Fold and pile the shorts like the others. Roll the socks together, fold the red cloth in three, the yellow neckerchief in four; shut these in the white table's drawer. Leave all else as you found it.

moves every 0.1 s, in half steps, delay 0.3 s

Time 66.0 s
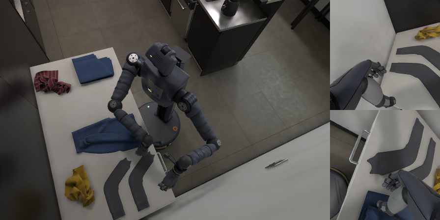C564 R502851339478584550497551414040t514520624i521574625m504574625r487575622l472577609e455791391 L536810280484598506550503587069t515495625i522412625m504411625r488410622l473412610e618801334

R500484500494500498500
hold
hold
hold
R492492506497502497500m500501500e482490506
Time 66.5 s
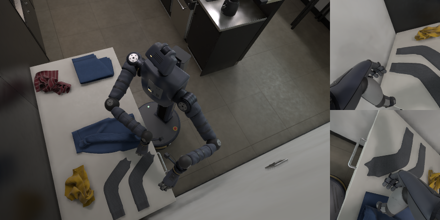C564 R502845338481588543498543410045t515517624i521576625m504576625r487577622l472579609e450789392 L536810280484598506550503587069t515495625i522412625m504411625r488410622l473412610e618801334

R483484515491504498500t500499500i500501500r500501500l500501500
R470474524487508497500
R461466532483510496500t500499500i500502500m500501500r500502500l500502500
R449458541478512495500l500501500
R442454548477514494500t500498500i500502500m500502500l500502500
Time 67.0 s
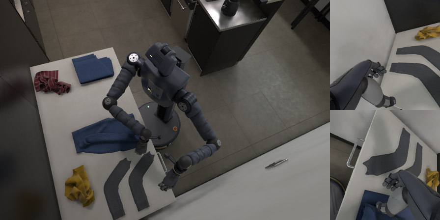C564 R499842341483591538496538408046t515516624i521577625m504577625r487578622l472580609e444787395 L537810280484598506550503587069t515495625i522412625m504411625r488410622l473412610e618801334

R438456550478514495500l500501500
R437462552481514498500r500501500l500501500
R435468551486512499500
R434474552490512497500t500499500i500501500m500501500r500502500l500501500e438486573
R434476552490512497500e441488578
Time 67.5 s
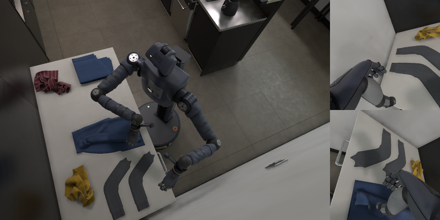C564 R484831352491598520485519403050t515514624i521579625m504579625r487579622l472582609e424785410 L536810280484598506550503587069t515495625i522412625m504411625r488410622l473412610e618801334

R434478555490512497500t500498500i500502500m500502500l500502500
R434480555491512498500
R433480554491510498500r500501500
R433480554491510498500
R433482554494512498500t500499500i500501500m500501500r500502500l500501500
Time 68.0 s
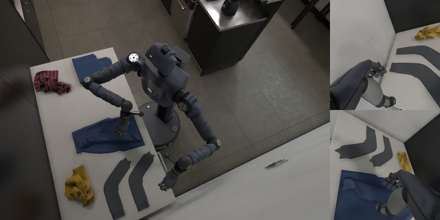C564 R468825365495599511476510403053t515513624i521581625m504581625r487581622l472583609e411783427 L536810280484598506550503587069t515495625i522412625m504411625r488410622l473412610e618802334

R432484555494512498500e478482603
R432484555494510498500t500498500i500502500m500502500
R430486557494510498500l501501500
R430488557496510499500r500501500
R429490558496510499500
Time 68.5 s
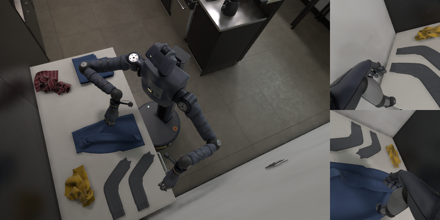C564 R448820380498600504465503406056t515512624i521582625m504582625r487583622l472585609e401780460 L536810280484598506550503587069t515495625i522412625m504411625r488410622l473412610e618802334

R429492555497510497500t500499500i500501500m500501500r500501500l500501500
R437496549498508499500r500501500
R447496542498506499500
R461498532500504500500
R472500521500504500500
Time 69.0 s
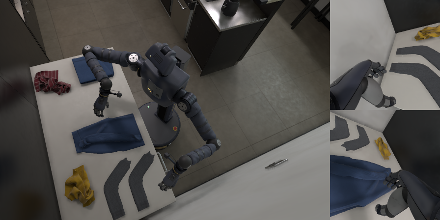C564 R432818394500600500458500409059t515510624i521584625m504584625r487584622l473587609e403777485 L536810280484598506550503587069t515495625i522412625m504411625r488410622l473412610e618802334

R484500510
hold
hold
hold
Rt505502501i500504500m500501500
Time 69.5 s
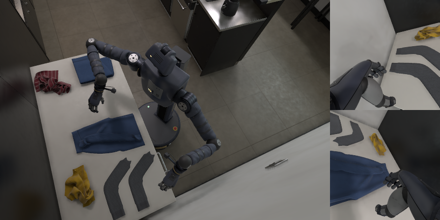C564 R424817400500600500455500411059t515510624i521584625m504584625r487584622l473587609e408774499 L536810280484598506550503587069t515495625i522412625m504411625r488410622l473412610e618802334

Rt529516499i501516498m500512502r500505500
Rt551541487i503540488m500536498r499517500l497506498
Rt549562469i504545481m501550490r497543490l493517493
Rt520571456i504539476m501547482r496548481l490530482
Rt490558461m501528484r497538478l491528479
Rt483532478i501510490r498518485
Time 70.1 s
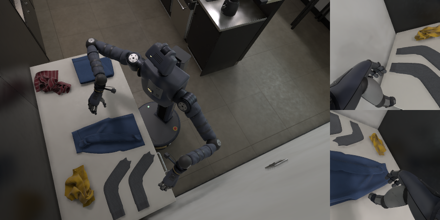C564 R424817400500600500455500411061t556535619i523613619m503609626r487597622l471590608e408774499 L536810280484598506550503587069t515495625i522412625m504411625r488410622l473412610e618802334

Rt489511493m500509491r499508492
Rt494503500m500507493l499503497
R503504503500496500500
R506512505500492500500
R511522509500484500500t499501499
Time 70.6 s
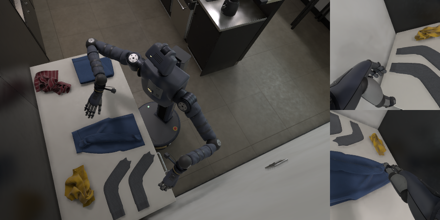C564 R424817400500600500455500411030t558602575i526643597m504651604r483644598l460622586e408774499 L536810280484598506550503587069t515495625i522412625m504411625r488410622l473412610e618802334

R515530510500478500500t501500499
R518540512500472500500t501500499
R521550515500466500500t499500500
R520554514500466500500
R518556512500468500500
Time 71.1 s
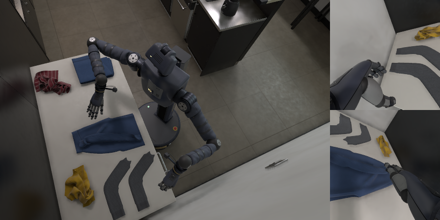C564 R426823402500600500467500405030t556604575i526643597m504653602r482645598l460623585e409774502 L536810280484598506550503587069t515495625i522412625m504411625r488410622l473412610e618802334

R515556510498470499500
R514554509498474499500
R512554507500478500500
R509554505500480500500
R506554502500484500500
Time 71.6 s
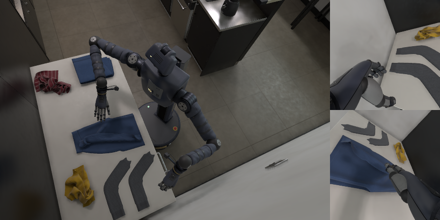C564 R432839405500600500499500400030t555604575i526643597m504653602r482645598l460623585e412776506 L536810280484598506550503587069t515495625i522412625m504411625r488410622l473412610e618802334

R504554501500490500500e493508486
R504554498500494500500e491510485
R502552494500496500500
R503550487
R503542477
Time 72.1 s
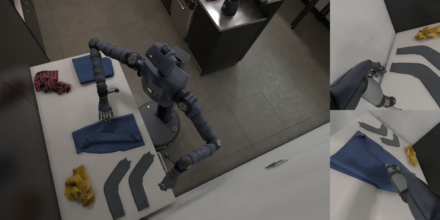C564 R433852406500600500512500401030t555604575i526643597m504653602r482645598l460623585e411779504 L536810280484598506550503587069t515495625i522412625m504411625r488410622l473412610e618801334

R504532473
R503522477
R501514483
R501506486
R501500486
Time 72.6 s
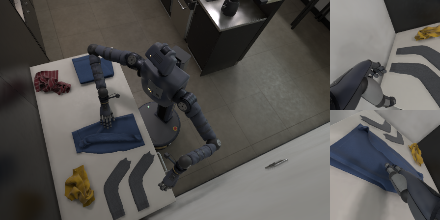C564 R434864401500600500513500401030t555604575i526643597m504653602r482645598l460623585e408786495 L536810280484598506550503587069t515495625i522412625m504411625r488410622l473412610e618801334

R502498481
R503500477
R503500471
R504500467
R504498464
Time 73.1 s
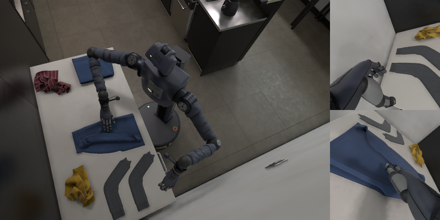C564 R435864396500600500513500401030t555604575i526643597m504653602r482645598l460623585e407789491 L536810280484598506550503587069t515495625i522412625m504411625r488410622l473412610e618801334

R504498464
R504500464
R505500465
R504500467
R504500467
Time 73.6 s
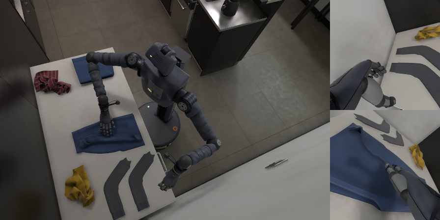C564 R436864386500600500513500401030t555604575i526643597m504653602r482645598l460623585e406792482 L536810280484598506550503587069t515495625i522411625m504411625r488410622l473412610e618801334

R505500465
R504500467
R502500473
R502498478
R503498484
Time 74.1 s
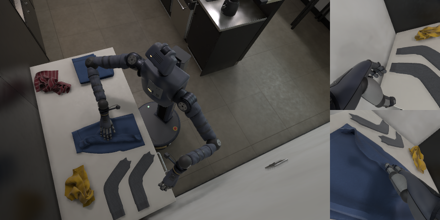C564 R437865377500600500513500401030t555604575i526643597m504653602r482645598l460623585e405795473 L536810280484598506550503587069t515495625i522412625m504411625r488410622l473412610e618801334

R502500491
R500500497
R500500500
hold
hold
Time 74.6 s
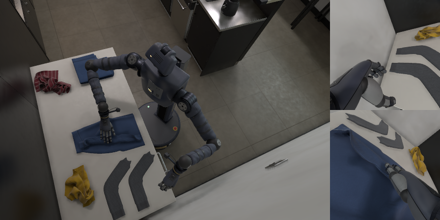C564 R437864374500600500513500401030t555604575i526643597m504653602r482645598l460623585e405796470 L536810280484598506550503587069t515495625i522412625m504411625r488410622l473412610e618801334

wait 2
R501494506
R498486512
R498478519
R498476524
R499478533
R496482540
R494492552
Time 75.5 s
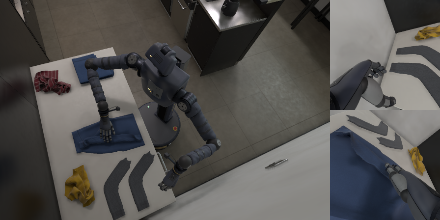C564 R437861377500600500513500401030t555604575i526643597m504653602r482645598l460623585e405794474 L536810280484598506550503587069t515495625i522411625m504411625r488410622l473412610e618801334

R493502559
R494508552
R494510536
R498518519
R501526506
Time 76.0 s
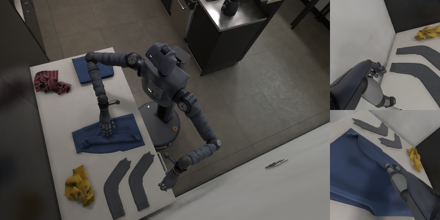C564 R436859389500600500513500401030t555604575i526643597m504653602r482645598l460623585e406789487 L536810280484598506550503587069t515495625i522412625m504411625r488410622l473412610e618801334

R500528500
R498524499
R500514497
R501504493e496498492
R500500490
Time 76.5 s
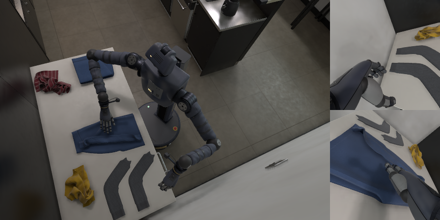C564 R435864393500600500513500401030t555604575i526643597m504653602r482645598l460623585e407791488 L536810280484598506550503587069t515495625i522412625m504411625r488410622l473412610e618801334

R501498486
R504500483
R504498480
R502500478
R502500478
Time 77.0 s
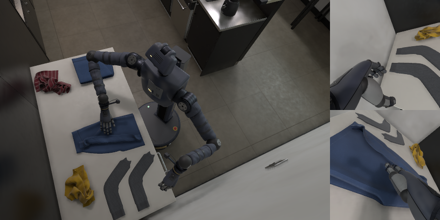C564 R435865391500600500513500401030t555604575i526643597m504653602r482645598l460623585e406791486 L536810280484598506550503587069t515495625i522412625m504411625r488410622l473412610e618801334

R502500478
R504498480
R504498480
R502500478
R503500477
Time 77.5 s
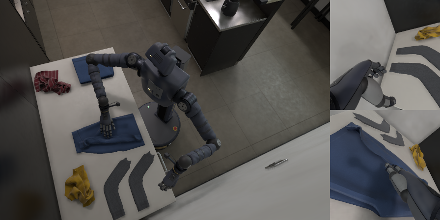C564 R436865385500600500513500401030t555604575i526643597m504653602r482645598l460623585e406793481 L536810280484598506550503587069t515495625i522412625m504411625r488410622l473412610e618801334

R502500478
R502500481
R501500486
R502500488
R501500493
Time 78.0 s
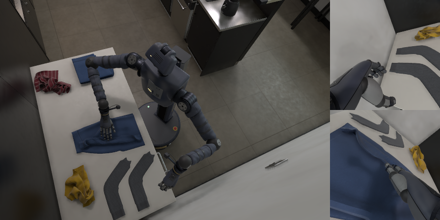C564 R437865379500600500513500401030t555604575i526643597m505653602r482645598l460623585e405795475 L536810280484598506550503587069t515495625i522412625m504411625r488410622l473412610e618801334

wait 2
R500500500
hold
R501500498
R501500496
R501500493
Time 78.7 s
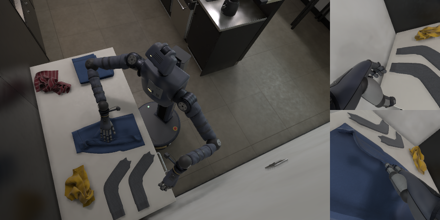C564 R437865377500600500513500401030t555604575i526643597m505653602r482645598l460623585e405796473 L536810280484598506550503587069t515495625i522412625m504411625r488410622l473412610e618801334

R500500490
R501500486
R502500481
R502500478
R503500477
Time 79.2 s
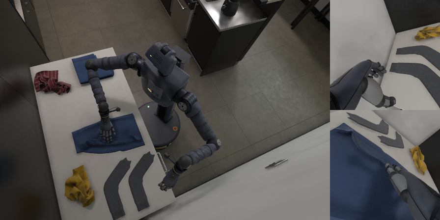C564 R437865375500600500513500401030t555604575i526643597m505653602r482645598l460623585e405797471 L536810280484598506550503587069t515495625i522412625m504411625r488410622l473412610e618801334

R503500477
R503502477
R503502477
R502500478
R502500478
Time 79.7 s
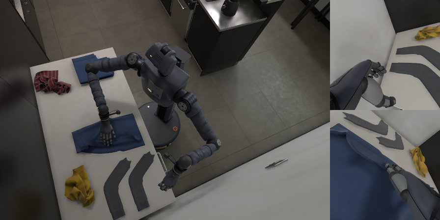C564 R438865369500600500513500401030t555604575i526643597m505653602r482645598l460623585e406798466 L536810280484598506550503587069t515495625i522412625m504411625r488410622l473412610e618801334

R505500478
R505500478
R503500477
R503500477e502498476
R502500478
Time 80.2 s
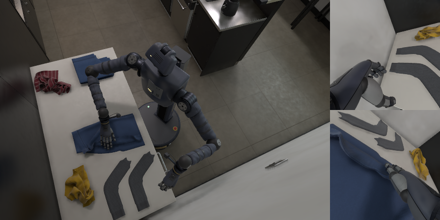C564 R439866362500600500513500401030t555604575i526643597m505653602r482645598l460623585e407800459 L536810280484598506550503587069t515495625i522412625m504411625r488410622l473412610e618801334

R503500477
R503500477
R503498477
R501500480
R501500486
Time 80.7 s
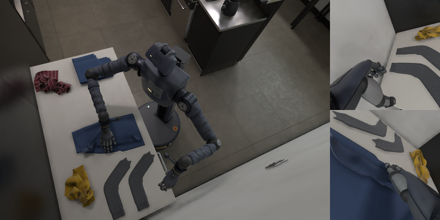C564 R440866357500600500513500401030t555604575i526643597m505653602r482645598l460623585e407800454 L536810280484598506550503587069t515495625i522412625m504411625r488410622l473412610e618801334

R502500488
R500498490
hold
hold
hold
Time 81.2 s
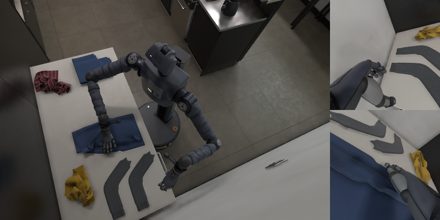C564 R440866352500600500513500401030t555604575i526643597m505653602r482645598l460623585e408800449 L536810280484598506550503587069t515495625i522412625m504411625r488410622l473412610e618801334

R499488507500498500500
R500472513
R499456520500496500500
R500450528500496500500
R503456541500496500500
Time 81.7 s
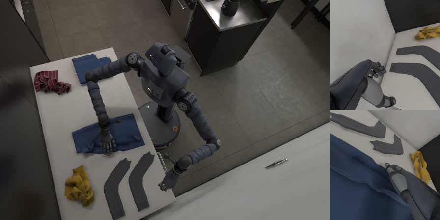C564 R440864353500600500513500401030t555604575i526643597m505653602r482645598l460623585e408800449 L536810280484598506550503587069t515495625i522411625m504411625r488410622l473412610e618801334

R504468552
R505480561
R507486568
R510490573e494480565
R512490577
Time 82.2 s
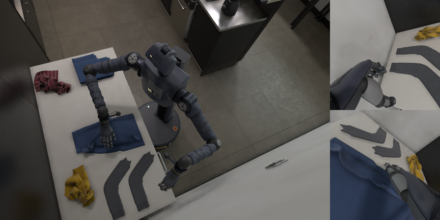C564 R441853364500600500516500401030t555604575i526643597m505653602r482645598l460623585e404794461 L536810280484598506550503587069t515495625i522411625m504411625r488410622l473412610e618801334

R514490584
R519494590
R521496597
R521496600
R521498592
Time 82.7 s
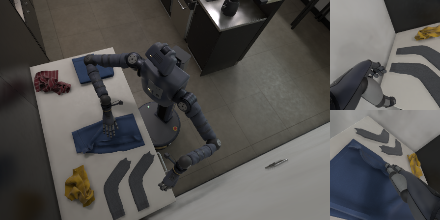C564 R444850383500600500516500401030t555604575i526643597m505653602r482645598l460623585e404790476 L536810280484598506550503587069t515495625i522412625m504411625r488410622l473412610e618801334

R518500579
R515500561
R509500543
R505502522
hold
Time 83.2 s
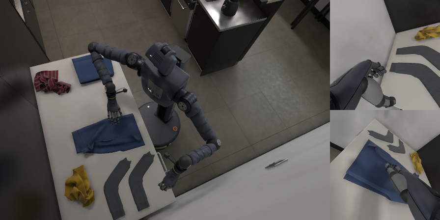C564 R449850408500600500516500401030t555604575i526643597m505653602r482645598l460623585e410782502 L536810280484598506550503587069t515495625i522411625m504411625r488410622l473412610e618801334

hold
hold
R482498493
R463500485500498500500
R443504474500496500500
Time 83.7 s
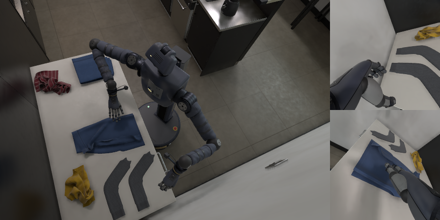C564 R450850411500600500516500401030t555604575i526643597m505653602r482645598l460623585e411780504 L536810280484598506550503587069t515495625i522412625m504411625r488410622l473412610e618801334

R430508466500494500500
R418512459500494500500
R413518455500496500500
R420524455499496502500e483508460
R433530458499496502500
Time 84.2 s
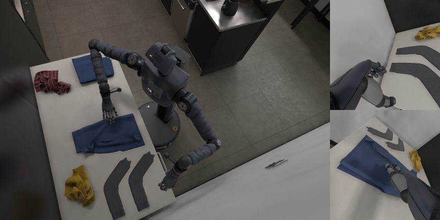C564 R437851405500600500520500402030t555604575i526643597m505653602r482645598l460623585e410780503 L536810280484598506550503587069t515495625i522412625m504411625r488410622l473412610e618801334

R450532459
R466534462500498500500
R485536459
R498534455
R507528459
